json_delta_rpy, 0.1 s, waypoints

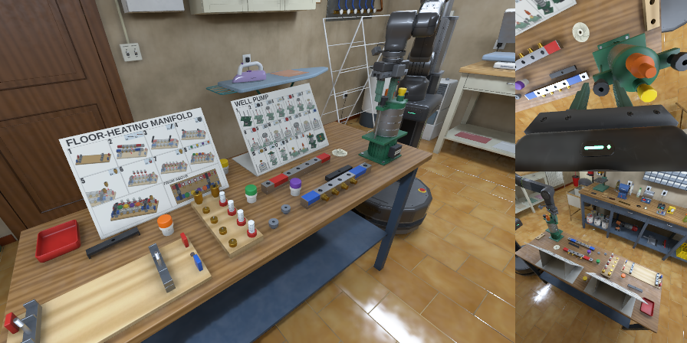R 708 75 1043, 0 0 -100, -91 42 0, 43. Base. Camera 1655 383 1297, -59 -61 -52, -70 71 -4

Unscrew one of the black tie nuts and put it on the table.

{"arm": {"position": {"x": -0.2, "y": -0.1, "z": -0.1}, "rotation": {"roll": 0.0, "pitch": 0.0, "yaw": -10.4}}}
